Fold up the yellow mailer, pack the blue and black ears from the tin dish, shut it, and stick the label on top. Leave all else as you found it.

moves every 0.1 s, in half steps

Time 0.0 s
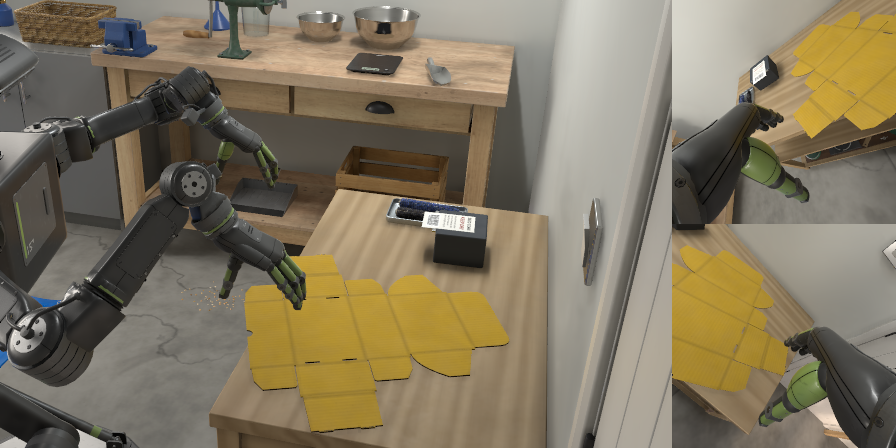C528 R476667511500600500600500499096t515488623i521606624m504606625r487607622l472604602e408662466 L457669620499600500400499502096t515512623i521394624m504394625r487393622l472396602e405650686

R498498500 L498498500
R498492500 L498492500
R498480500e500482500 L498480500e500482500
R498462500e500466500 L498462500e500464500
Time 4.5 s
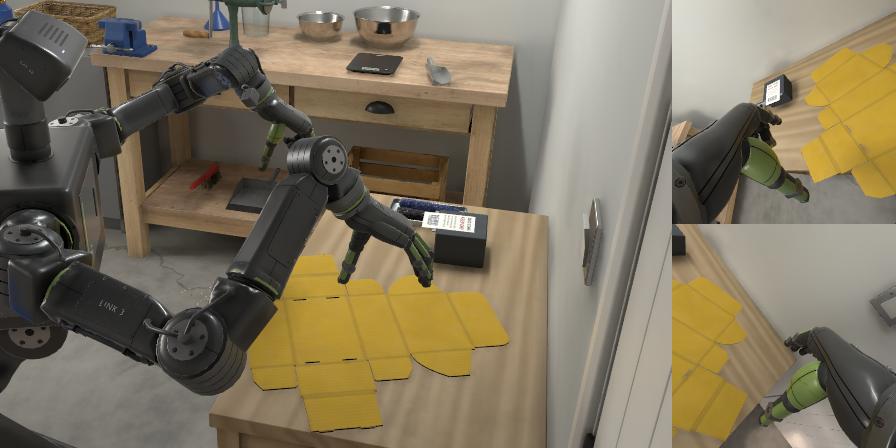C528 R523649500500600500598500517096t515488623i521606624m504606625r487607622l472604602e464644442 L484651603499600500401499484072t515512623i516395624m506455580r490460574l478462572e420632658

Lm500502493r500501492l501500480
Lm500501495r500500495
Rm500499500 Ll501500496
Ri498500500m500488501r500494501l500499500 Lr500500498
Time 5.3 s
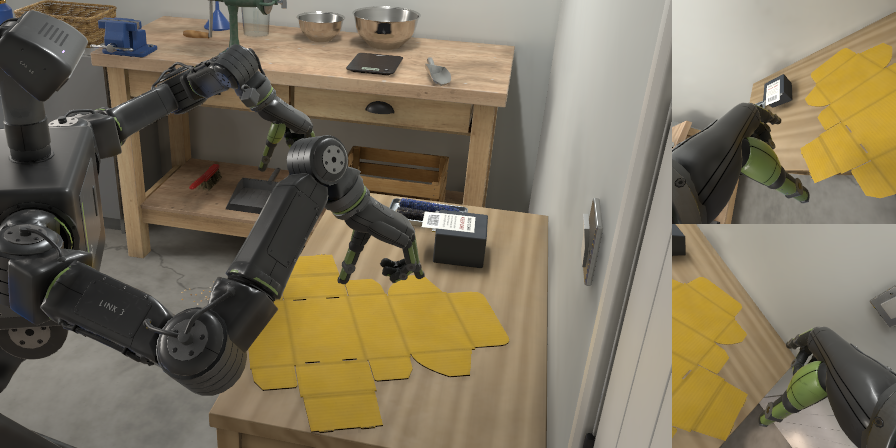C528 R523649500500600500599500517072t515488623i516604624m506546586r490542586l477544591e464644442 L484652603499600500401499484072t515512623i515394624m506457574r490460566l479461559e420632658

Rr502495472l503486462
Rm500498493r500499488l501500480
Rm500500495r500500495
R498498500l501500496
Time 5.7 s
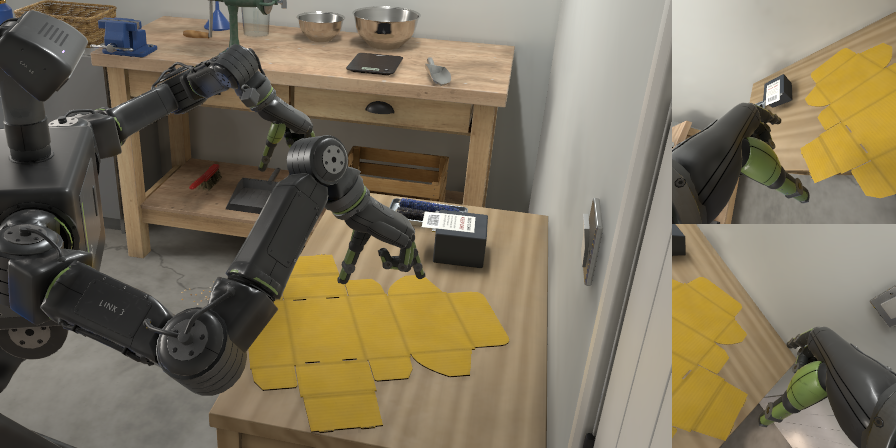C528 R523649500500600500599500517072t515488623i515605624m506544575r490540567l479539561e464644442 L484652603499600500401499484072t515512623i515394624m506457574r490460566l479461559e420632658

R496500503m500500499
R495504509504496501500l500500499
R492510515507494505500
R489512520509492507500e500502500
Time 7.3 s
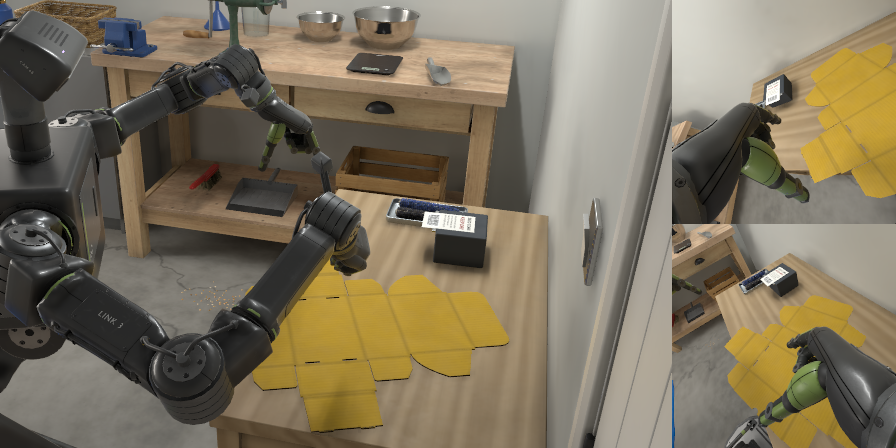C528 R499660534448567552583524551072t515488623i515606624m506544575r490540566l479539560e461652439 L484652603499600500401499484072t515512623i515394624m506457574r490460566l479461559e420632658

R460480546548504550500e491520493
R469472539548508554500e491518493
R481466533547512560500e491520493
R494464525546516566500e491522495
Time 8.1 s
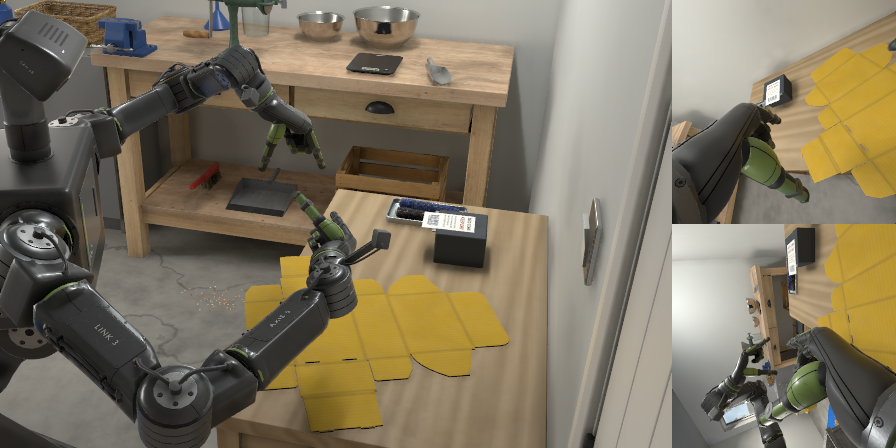C528 R498644545459451577545563564072t515488623i515606624m506544575r490540566l479539560e456662435 L484652603499600500401499484072t515512623i515394624m506457574r490460566l479461559e420632658

R576474495541526615500e495524505
R596484492542528619500e500524512
R605506489542528623500e502524516
R603536485541528625500e502522516
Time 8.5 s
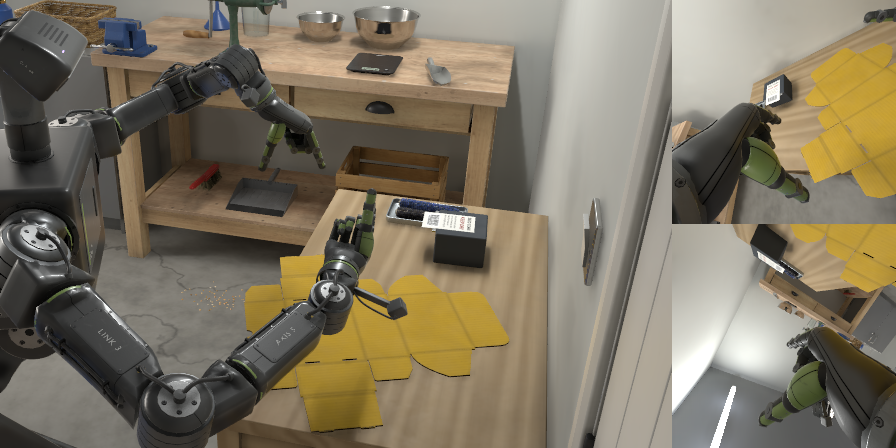C528 R522642542533425557500561579072t515488623i515606624m506544575r490540566l479539560e455667437 L484652603499600500401499484072t515512623i515394624m506457574r490460566l479461559e420632658

R592566482541526627500e500522514
R577592485539524628500
R559602489535522626500
R544588498529524617500
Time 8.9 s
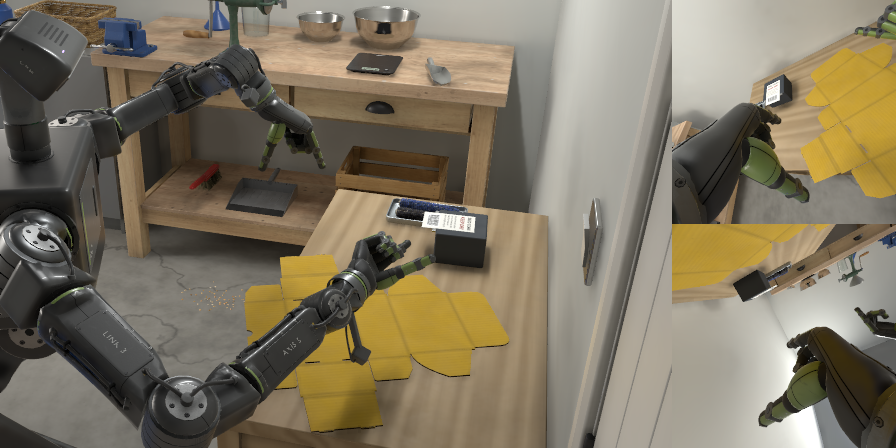C528 R541664539592476531474522594072t515488623i515606624m506544575r490540566l479539560e456670441 L484651603499600500401499484072t515512623i515394624m506457574r490460566l479461559e420632658

R527566504521526602500
R509552509513524591500
R498546502508524584500
R494542487501526575500
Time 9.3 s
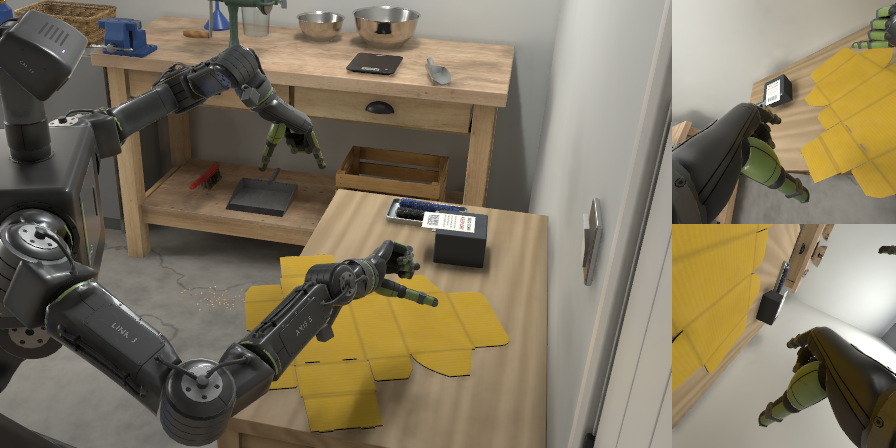C528 R543678539592537514485498599072t515488623i515606624m506544575r490540566l479539560e461667446 L484652603499600500401499484072t515512623i515394624m506457574r490460566l479461559e420632658

R495536466492526568500
R493528453487522561500e516472510
R484520448486516555500e513472506
R475514451487512552500e511474504
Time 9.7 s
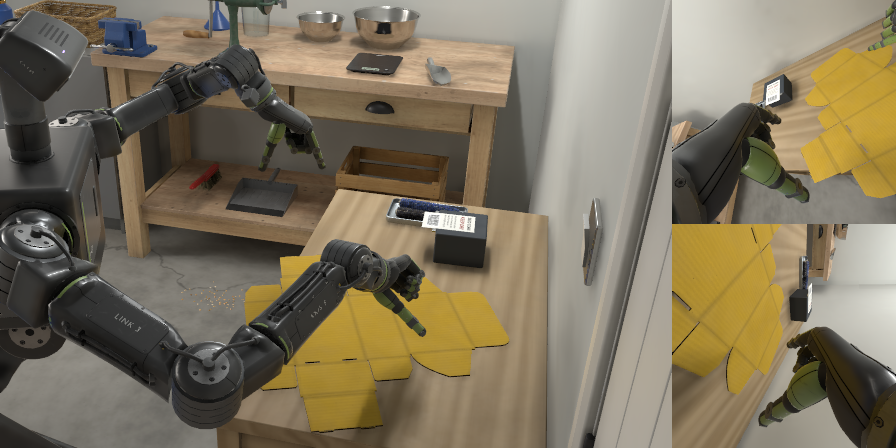C528 R540686529568573498499504600072t515488623i515606624m506544575r490540566l479539560e464662448 L484652603499600500401499484072t515512623i515394624m506457574r490460566l479461559e420632658

R467504454487510550500e511474506
R460496461489506548500
R455490466490504544500
R455484470490500540500
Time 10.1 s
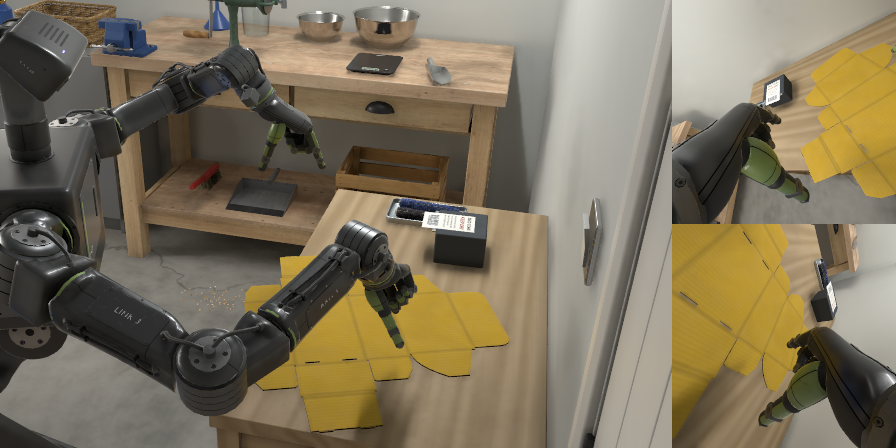C528 R530686521539591489501512599072t515488623i515606624m506544575r490540566l479539560e466657448 L484652603499600500401499484072t515512623i515394624m506457574r490460566l479461559e420632658

R456480472491498538500
R456478476493498535500
R458478478494496529500
R463478481496496525500
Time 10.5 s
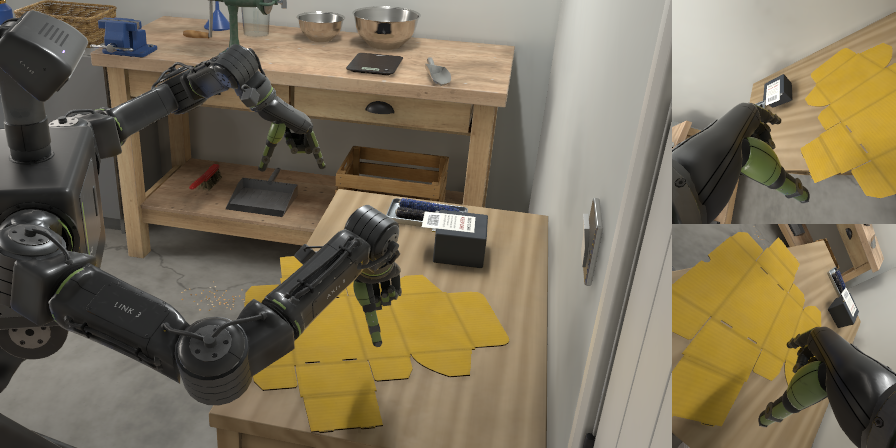C528 R521683516517597485494516599072t515488623i515606624m506544575r490540566l479539560e467653449 L484652603499600500401499484072t515512623i515394624m506457574r490460566l479461559e420632658

R467476483497496523500
R472478486497496519500
R478482489498496514500
R483486492497496510500
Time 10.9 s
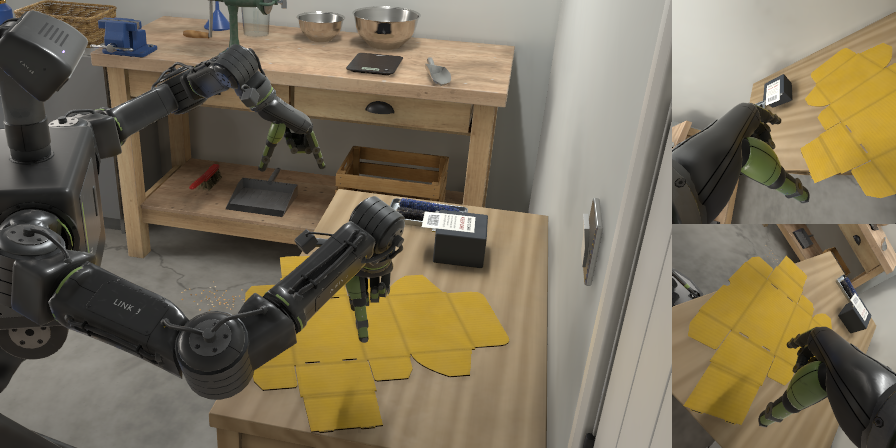C528 R515679513505599484489516598072t515488623i515606624m506544575r490540566l479539560e467650449 L484652603499600500401499484072t515512623i515394624m506457574r490460566l479461559e420632658

R487488494499498508500
hold
R496496499500500502500
hold
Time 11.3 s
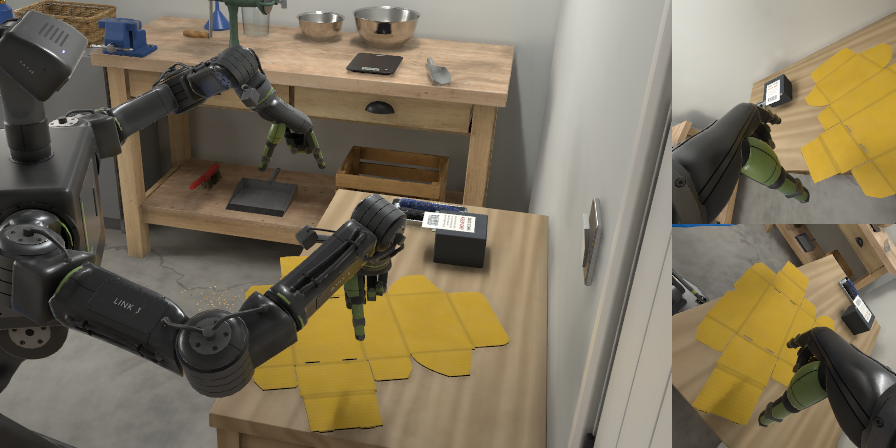C528 R514678512502599484488516598072t515488623i515606624m506544575r490540566l479539560e467650449 L484652603499600500401499484072t515512623i515394624m506457574r490460566l479461559e420632658

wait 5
R496498499
hold
hold
R501496506t500502501i500498501 L514514498500518500500t500498501i500502501
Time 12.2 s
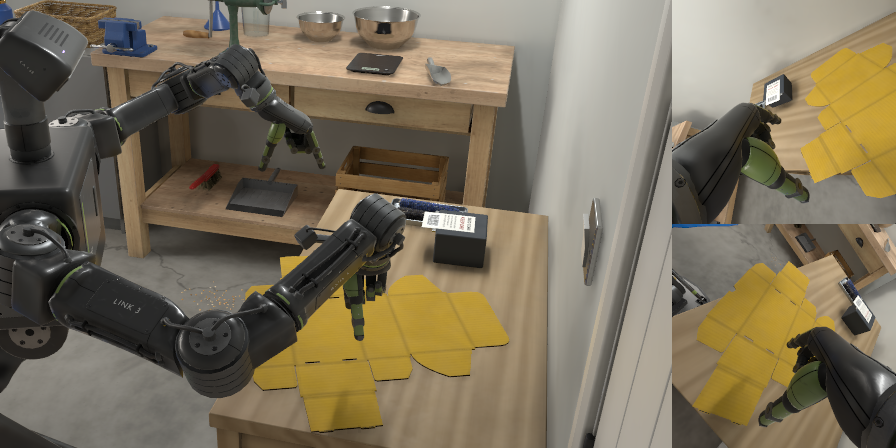C528 R513678512502599484488516598072t515488623i515606624m506544575r490540566l479539560e467650449 L484651603499600500401499484072t515512623i515394624m506457574r490460566l479461559e420632658

R504496512t500512501i500489501 L530530498500534500500t500488501i500511501
R504500514i500488501 L538538500500542500500i500512501
R504504512t500513501i500488498 L538536498500542498500t500487501i500512498
R501506510i500488489 L538534496500542498500i500512489
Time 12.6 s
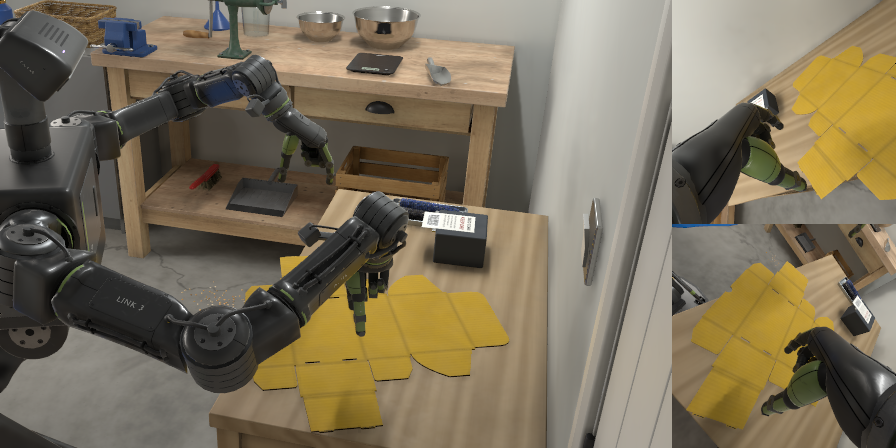C528 R515678515502599484488516598052t515501626i516592625m506544575r490540566l479539560e468650451 L491659603499600500401499512052t515499626i516408625m506457574r490460566l479461559e420638659

R501508508t500503498i500486483 L536534497500542498500t500497498i500514483
R501510506t500506493i500490486 L536534497500542498500t500494493i500510486
R503510506t500510485i500497492 L538534498500542498500t500490485i500503492
R503510506t500510484i500499498 L538534496500542498500t500490484i500501498
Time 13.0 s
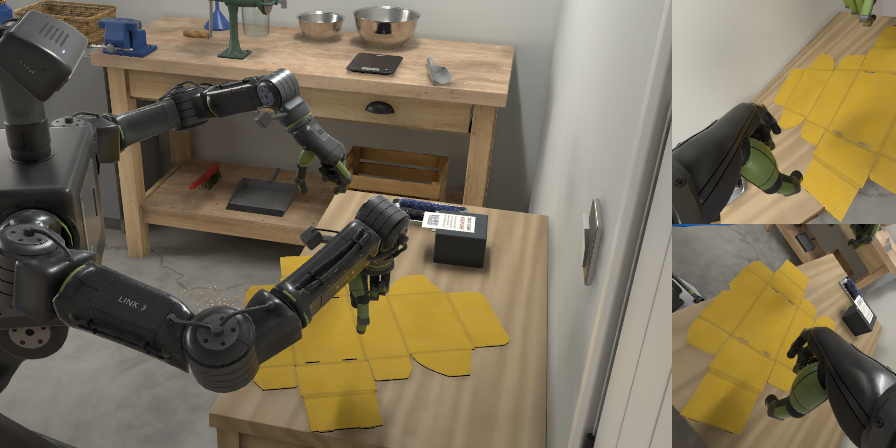C528 R515680517502599484488516598036t516510618i516578608m506544575r490540566l479539560e469651453 L500667602500600500409500542036t516490618i516422608m506457574r490460566l479461559e422643657

R501510506t500508492i500498499 L536536497500542498500t500492492i500502499
R501510506t500508502i501490498m500500497r500500498l500500498 L536534497500542498500t500492502i501510498m500500498r500499498l500500499
R501510506t500501497i500499500m501500500r500500499l501500500 L536534497500542498500t500499497i500501500m500499500r500499500l500500501
R501512506t500504497i500496499m500500499r500500499l500500499 L536536495500542498500t500496497i500504499m500500499r500500499l500500499
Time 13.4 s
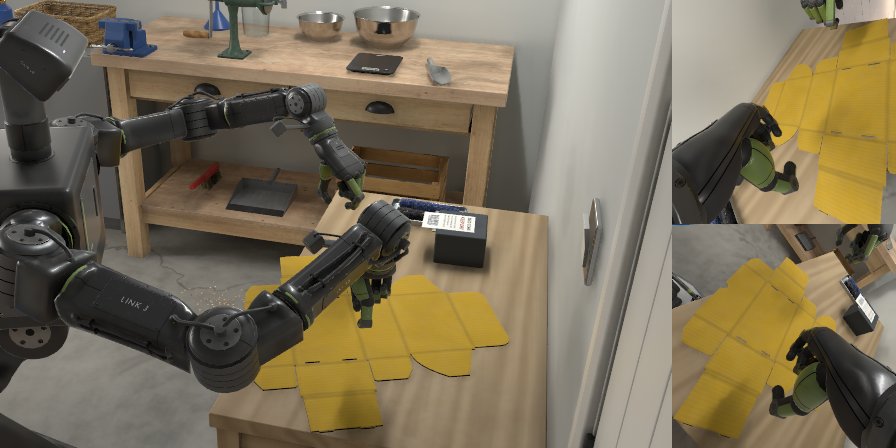C528 R516683518502599484488516598024t516519611i517572606m506544573r490540565l479539559e469652454 L508675601500600499426501567024t516481611i517428606m506457573r490460565l479461559e428648653

R501512506t500498495i499505501m500500501r500500501l500500501 L533538493500542498500t500502495i499495501m500500501r500500501l500500501
R503510506 L529538490500542498500e539514462
R503510506m500500501 L524540484500542498500e537510460
R501510506500498498500 L520542483500542498500
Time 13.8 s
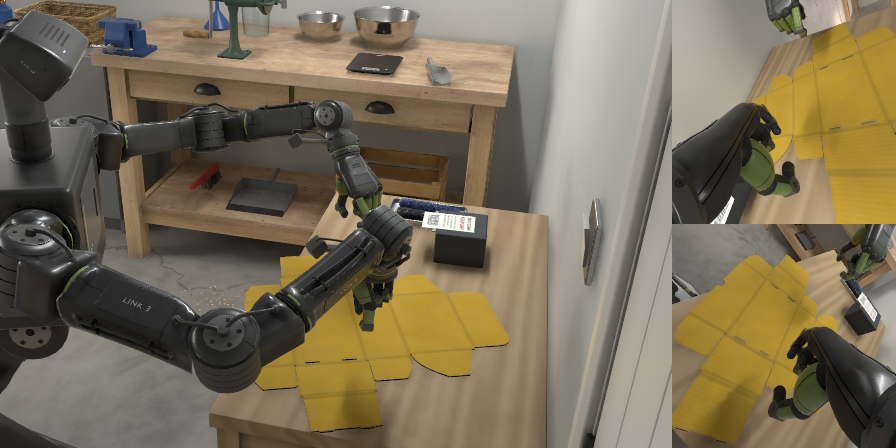C528 R517686520502599484488516598028t516518606i516576607m506544574r490540566l479539560e469653455 L515684599500600498450502587027t516482606i516424607m506457574r490460566l479461560e436651645

R501510506t500499500 L517540481502540498500t500501500
L510524486502524498500
R498500500 L501506494500508500500
hold
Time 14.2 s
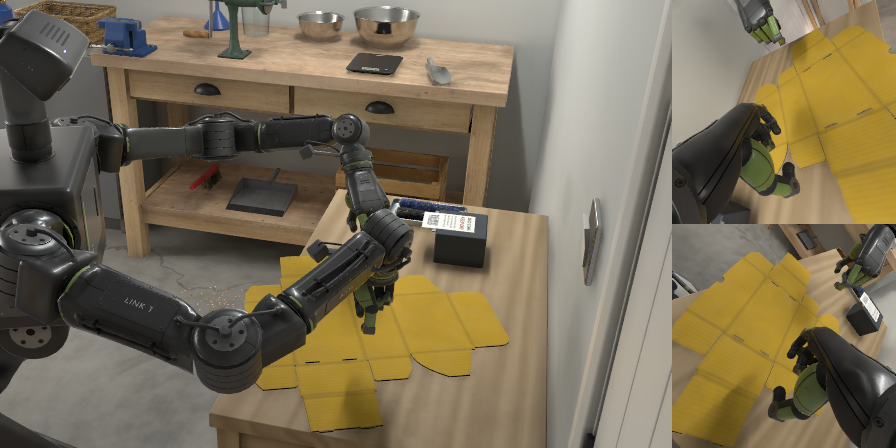C528 R518688520502599484487517598028t516517607i516577607m506544574r490540566l479539560e469654456 L518690596500600498467502594028t516483607i516423607m506457574r490460566l479461560e441653639

hold
hold
hold
hold
L498496500
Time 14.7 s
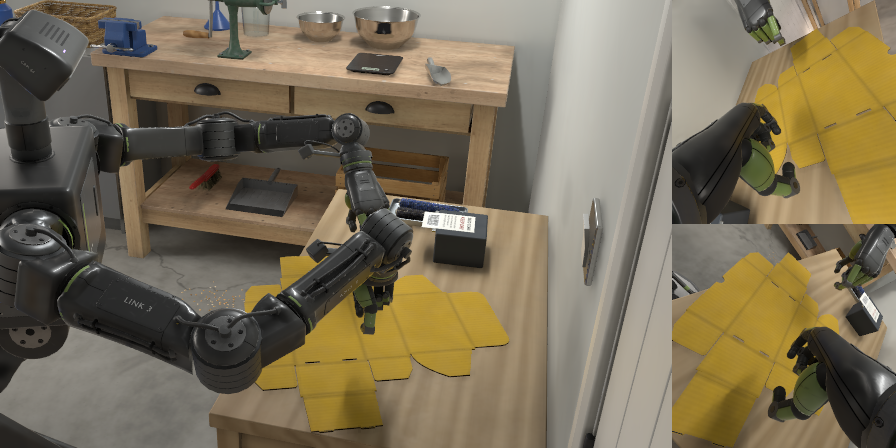C528 R517688520502599484487516598028t516517607i516577607m506544574r490540566l479539560e469654456 L518689597500600498467502594028t516483607i516423607m506457574r490460566l479461560e441653639

hold
hold
hold
Ri504493504
hold
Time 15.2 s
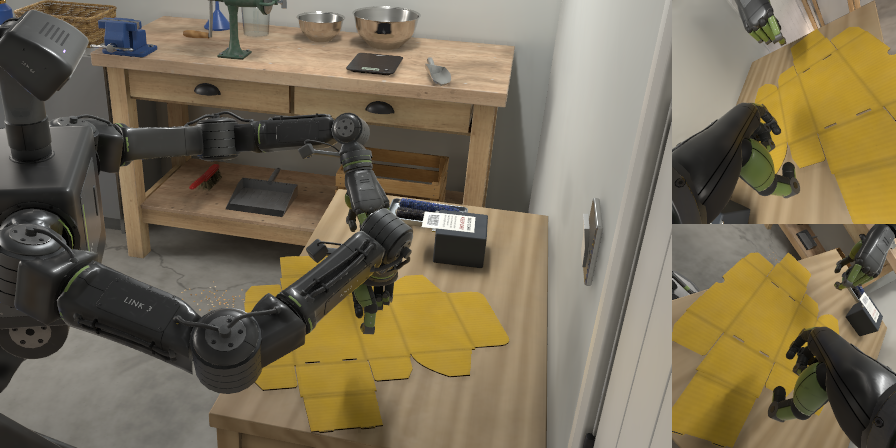C528 R517687520502599484487516598027t516517607i518573610m506544574r490540566l479539560e469654456 L518689597500600498467502594028t516483607i516423607m506457574r490460566l479461560e441653639

Ri504493503
Ri503515503
Ri502515503
Ri502515502
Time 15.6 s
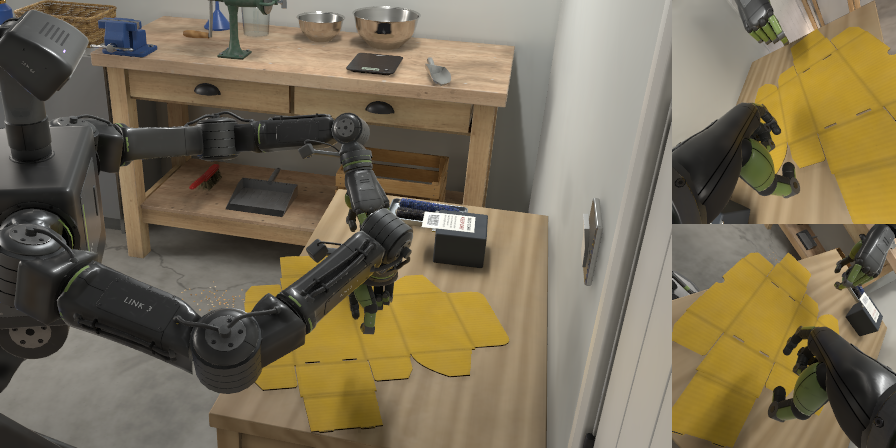C528 R517687520502599484487516598032t516517607i522584614m506544574r490540566l479539560e469654456 L518689597500600498467502594028t516483607i516423607m506457574r490460566l479461560e441653639

Ri501516500
Ri501516499
Ri501516498
Ri501516497
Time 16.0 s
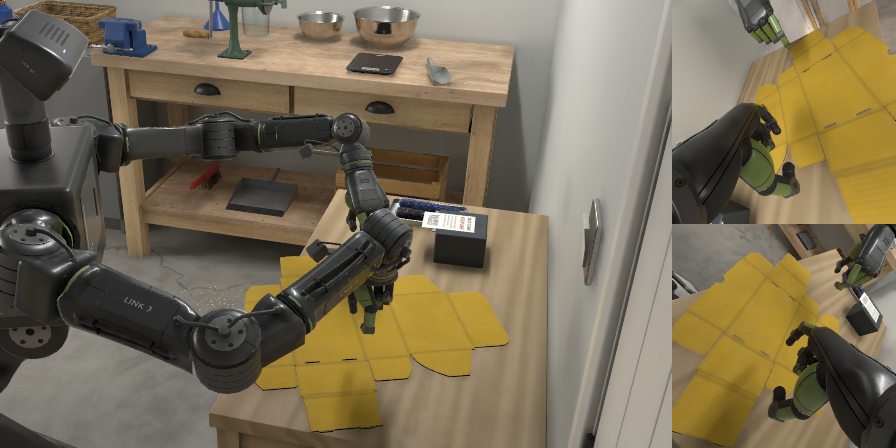C528 R517687520502599484487516598041t516517607i523603613m506544574r490540566l479539560e469654456 L518689597500600498467502594028t516483607i516423607m506457574r490460566l479461560e441653639

Ri501516496
Ri501514495
Ri501511496 Li504506503
Ri501508498 Li504507504
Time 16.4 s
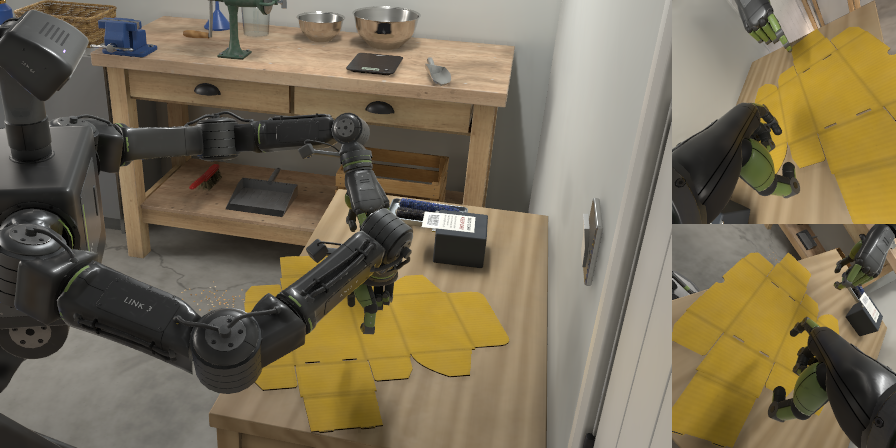C528 R517687520502599484487516598050t516517607i525621608m506544574r490540566l479539560e469654456 L518689597500600498467502594027t516483607i518426609m506457574r490460566l479461560e441653639

Ri501506499 Li504507503
Ri500505499 Li502493504
Ri500505498 Li502485503
Ri500505498 Li502485503
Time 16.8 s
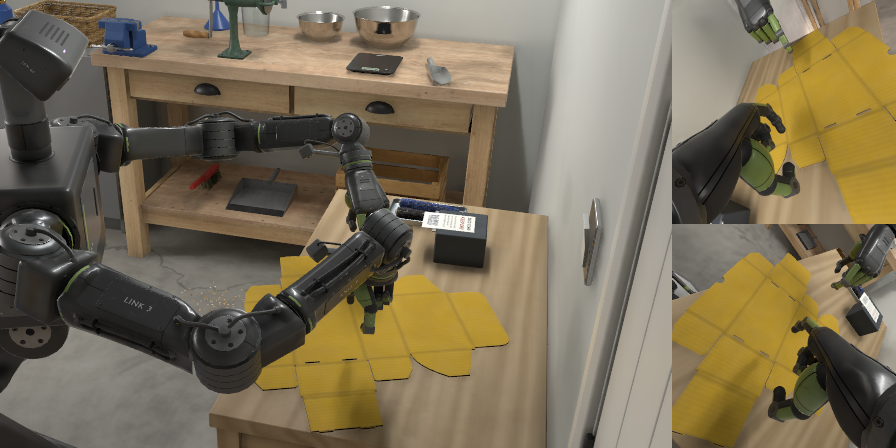C528 R517687520502599484487516598054t516517607i525628606m506544574r490540566l479539560e469654456 L518689597500600498467502594030t516483607i522419614m506457574r490460566l479461560e441653639

Ri501505498 Li502485501
Ri501504498 Li501484500
Ri500504498 Li501484499
Ri500504498 Li501484497
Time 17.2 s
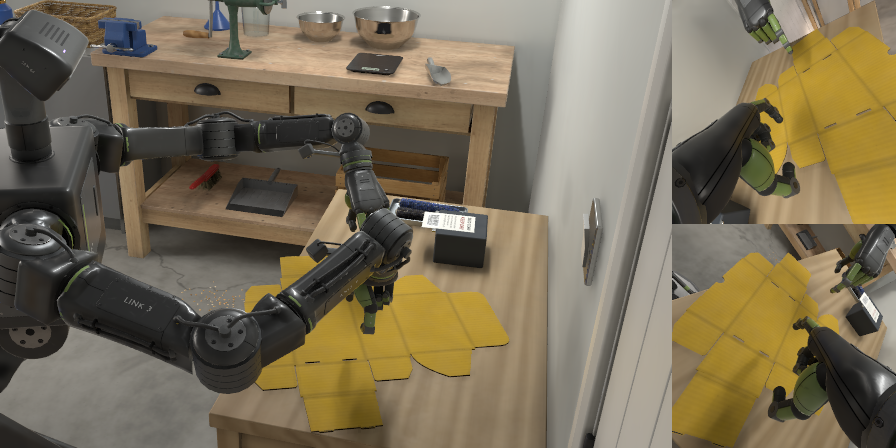C528 R517687520502599484487516598056t516517607i526633604m506544574r490540566l479539560e469654456 L518689597500600498467502594039t516483607i523402615m506457574r490460566l479461560e441653639

Ri500504498 Li501484496
Ri500504498 Li501484495
Ri500504497 Li501487495
R498506500i501504497 L498506500i501490496
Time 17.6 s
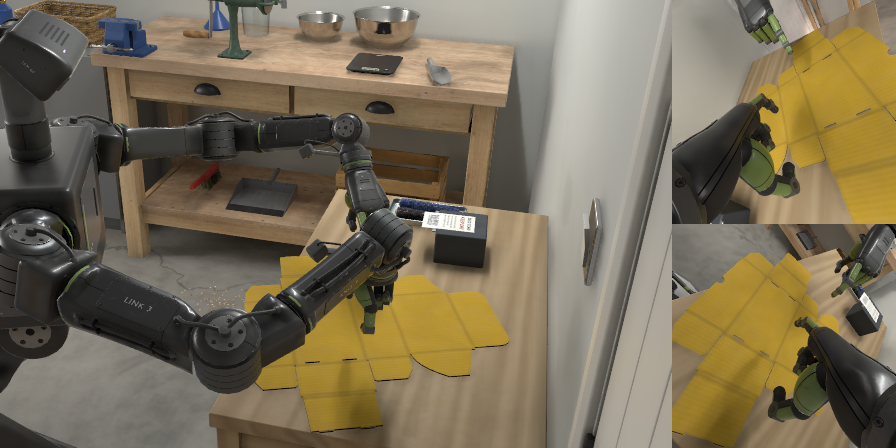C528 R517688520503599484487516598060t516517607i526639601m506544574r490540566l479539560e469654456 L518689597500600498467502594050t516483607i525380609m506457574r490460566l479461560e441653639

R500554498i501504497e495518497 L500550498i501493498
R503602495i501503497 L502596498i500495499
R503610495i500502498 L502604498i500495499
R500590498500500500500 L500584500i500495498
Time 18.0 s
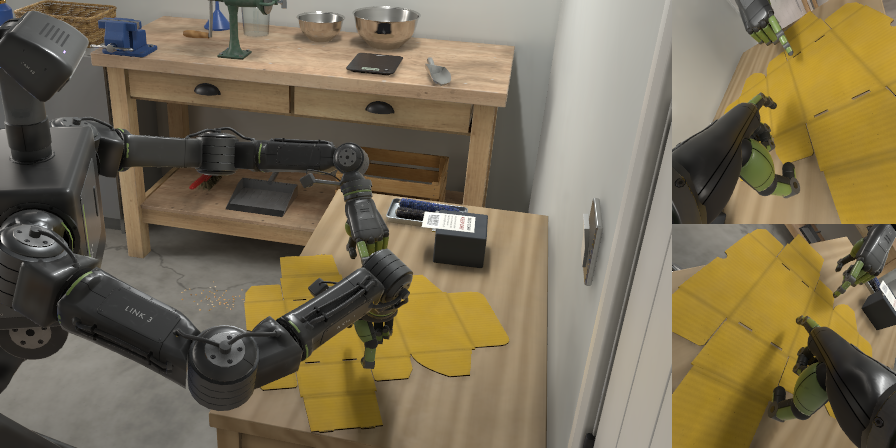C528 R518707520502599484487516598062t516517607i527643597m506544574r490540566l479539560e468661455 L518708596500600498467502594054t516483607i525372607m506457574r490460566l479461560e440660637

R496564499 L498558498i500495498
R496544499 L496540499i501495498
R498530500 L498526500i501496498
R498524500 L498520500i501496498
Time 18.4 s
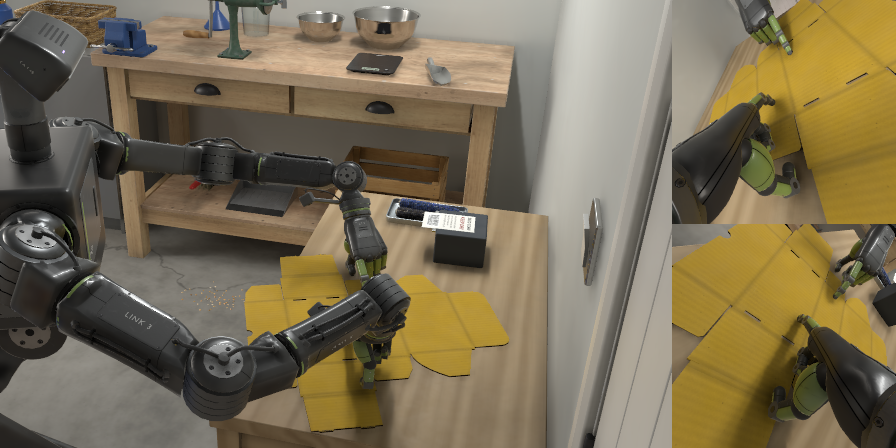C528 R518715520502599485487515598063t516517607i527646594m506544574r490540566l479539560e466665456 L518716596500600498467502594057t516483607i526366604m506457574r490460566l479461560e440665635

R498522500i499497504 L500510500i500496497
Ri499493509 Li500496497
Li500496497
Ri500490512
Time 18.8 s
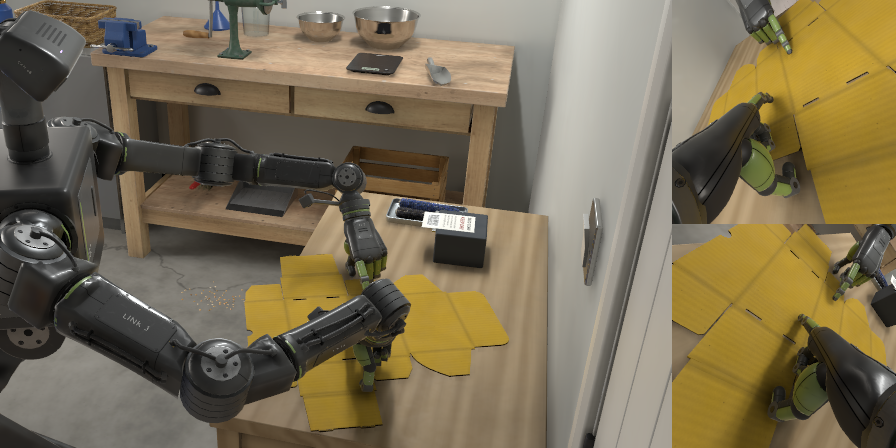C528 R518716520502599487487513598063t516517607i527647593m506544574r490540566l479539560e466666456 L518717596501600498467502594059t516483606i526361600m506457574r490460566l479461560e440666634

Ri500487514 L500504498i500497498
R496516501i500488513 L501504492i500497498
R496520499i499490511 L502504486
Ri498491509 L503504479i500498498e505496493
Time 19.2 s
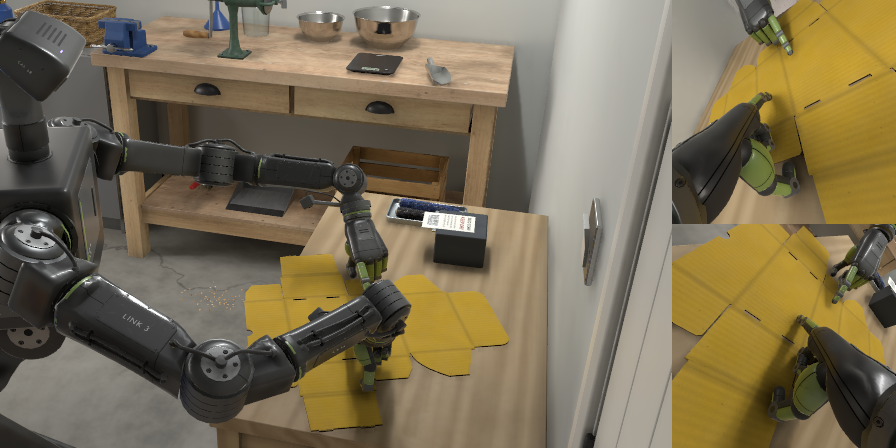C528 R518716520502599489487511599063t516517607i528645595m506544574r490540566l479539560e466667456 L518717595501600498467502594061t516483606i526358598m506457574r490460566l479461560e441666634

L503502477498500498500
L501490482485500494500
L498476488470502490500
L500466488466502489500
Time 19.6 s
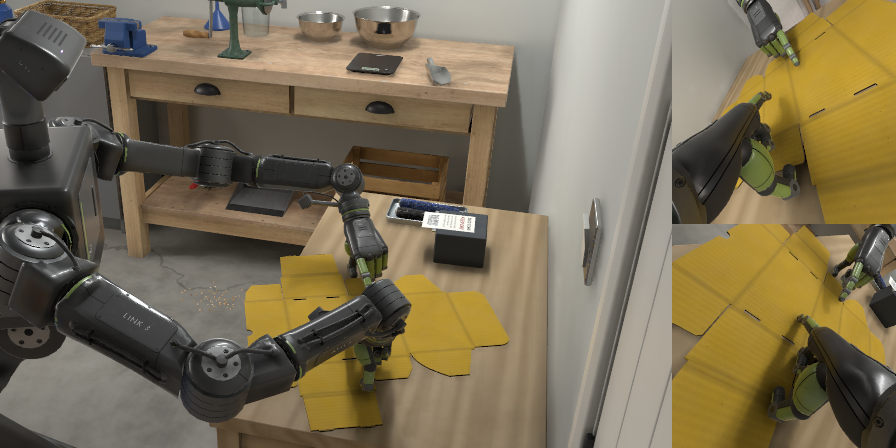C528 R518716521502599488487512598063t516517607i528645595m506544574r490540566l479539560e466667456 L519714592505599486468515593064t515485608i526357597m506457574r490460566l479461560e439667635

L500464486468500490500
L501464480483500494500
L502468471500500500500
L504468461513500504500
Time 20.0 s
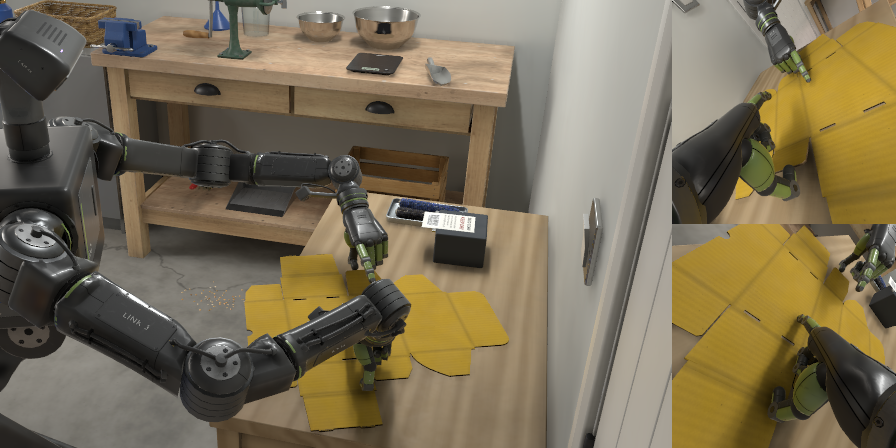C528 R518716521502599488487512598063t516517607i527645595m506544574r490540566l479539560e466667456 L519707590508597479468523592065t515486607i526357597m506457574r490460566l479461560e438667636

L505474453517500508500
L507478440519502507500
L510488430519502507500
L511504424
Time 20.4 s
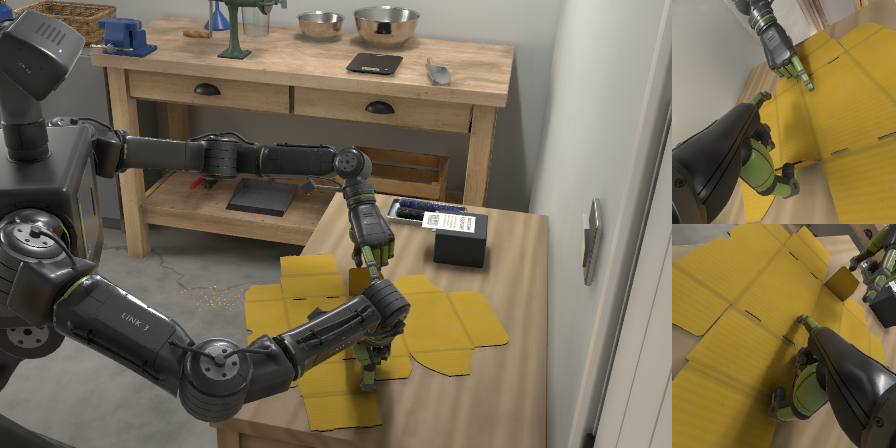C528 R518716520502599489487512599063t515517607i527645595m506544574r490540566l479539560e466667456 L521701579504600492468508594061t515483606i526357597m506457574r490460566l479461560e444661631

L510524432500500502500e519504465
L509538448492500499500
L505546463485500496500
L502544473483500494500
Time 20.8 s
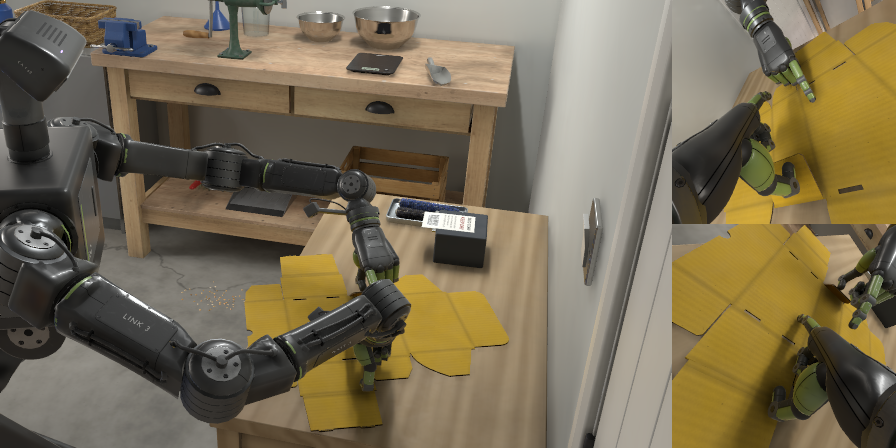C528 R518716520502599488487512598062t516517606i527645594m506544574r490540566l479539560e466667456 L523708568505599486468515594061t516483606i526357597m506457574r490460566l479461560e446664625

L501536482487500496500
L501522490
R495516497 L502504498
R495498497 L499474508504500501500
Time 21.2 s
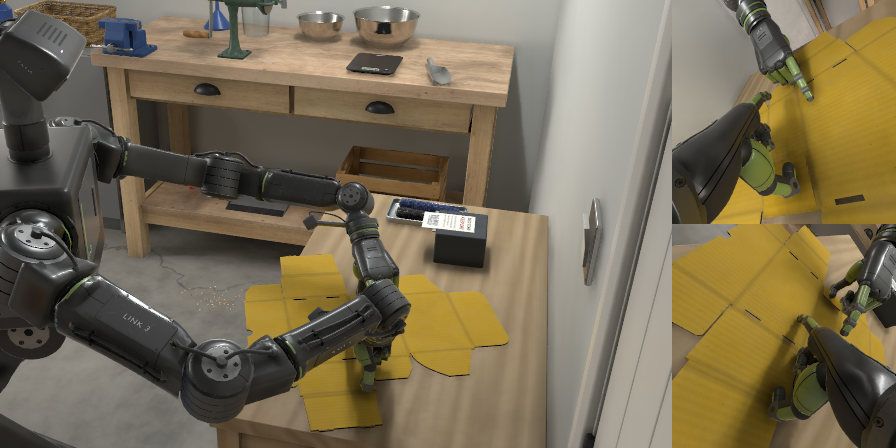C528 R518716520502599488487512598063t516517606i527645595m506544574r490540566l479539560e466667456 L523712566506598482468518593062t516483607i526357597m506457574r490460566l479461560e445668623

R492480497 L497446519510500503500
R465478493i500498503 L492424531515500504500
R433486487 L480422541517500506500
R417490486i502506494e474498445 L437448540513502504500e471472563
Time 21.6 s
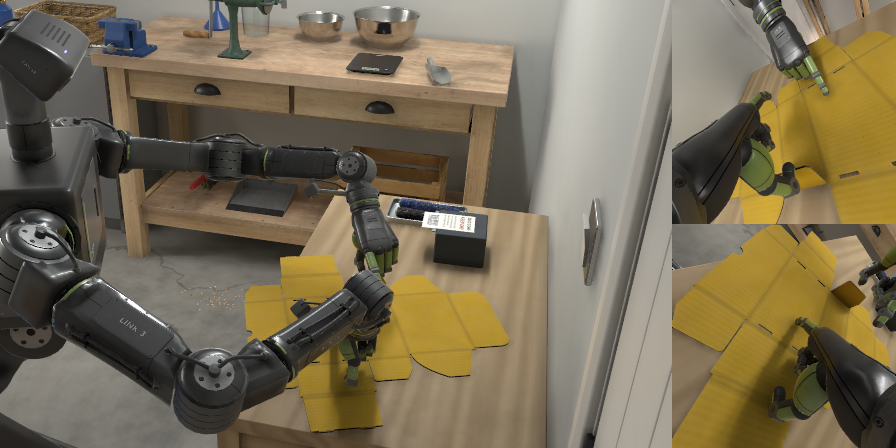C528 R509713519502599484487516598061t516517607i526642598m506544574r490540566l479539560e464666450 L520698574503600493468508594062t516483607i526357597m506457574r490460566l479461560e446660628

R424492489i501503496 L394484536506506501500e440500590
R451508497i500501499 L372504535502508502500e421514594
R482524501 L369508533502508502500e415512585
R500532500i499499501 L371508531502506502500e414506575
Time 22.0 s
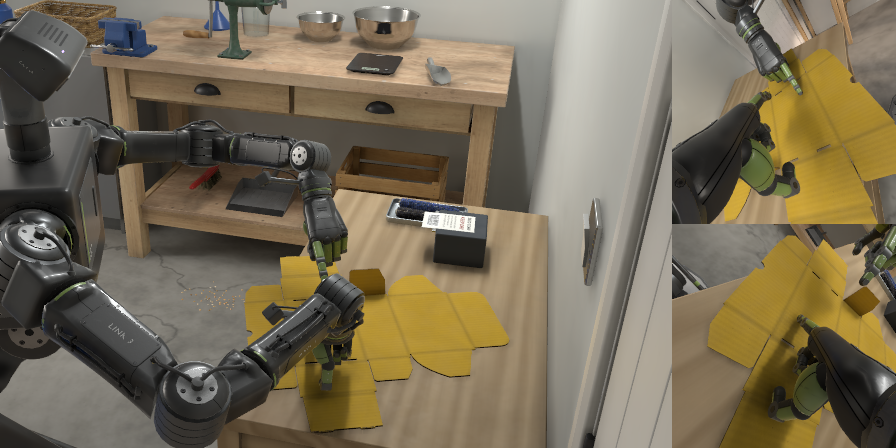C528 R501715518503599484487516598063t516517607i528646593m506544574r490540566l479539560e460667443 L494698581503600496473505596062t516483607i526357597m506457574r490460566l479461560e431660648

R500532500i499500500 L371508531502508502500e411500568
R498528502i499500500 L373514531503508504500
R497524505i498496504 L383528529501508504500
R497524507i497495506 L422568519501508504500
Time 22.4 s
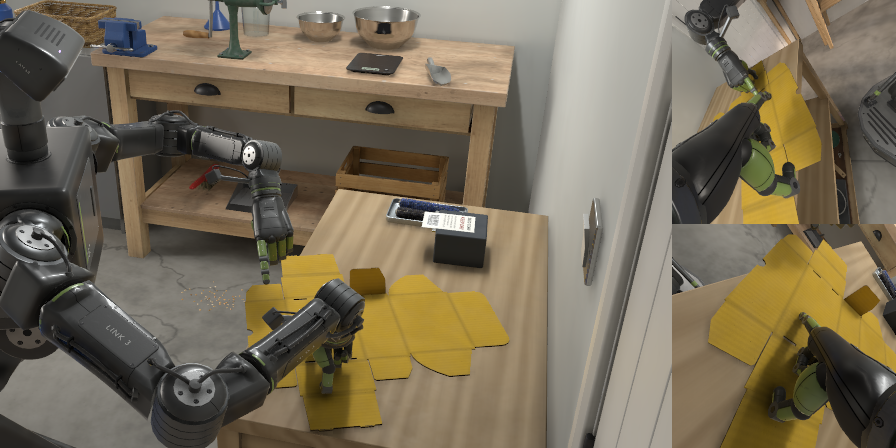C528 R501716518503599486488515598065t516516607i528648590m506544574r490540566l479539560e459668444 L468702588502600497478503597062t516483607i526357597m506457574r490460566l479461560e411660661

Ri497492510 L465600509502508502500
Ri497489513 L490584501
R498524502i497488513 L500546500
Ri496488514 L502518502
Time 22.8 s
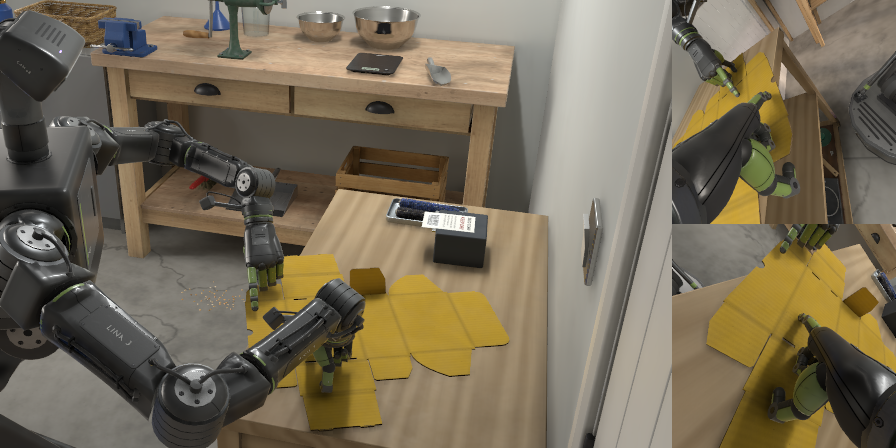C528 R501716519503599487487513598064t516516607i527646593m506544574r490540566l479539560e459668444 L465717588501600499480502598062t516483607i526357597m506457574r490460566l479461560e407665661

hold
hold
hold
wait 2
L504500501
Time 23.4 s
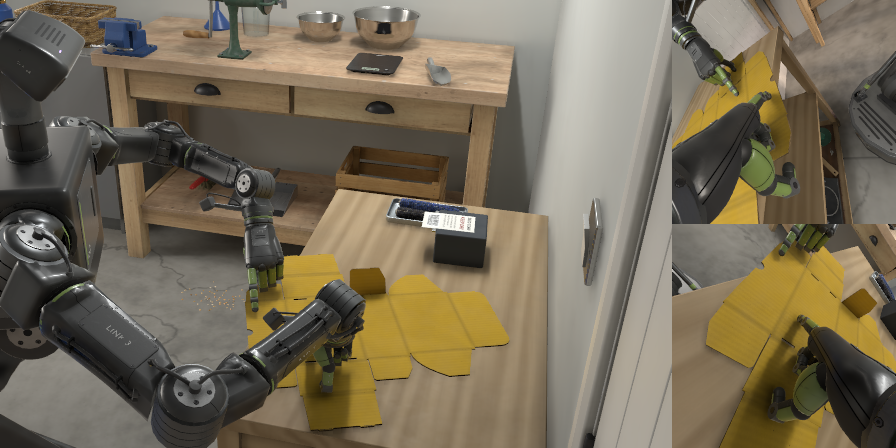C528 R501716519503599488487512598064t516516607i527646595m506544574r490540566l479539560e459668444 L465717588501600499480502598062t516483607i526357597m506457574r490460566l479461560e407666661

hold
L504500499
hold
hold
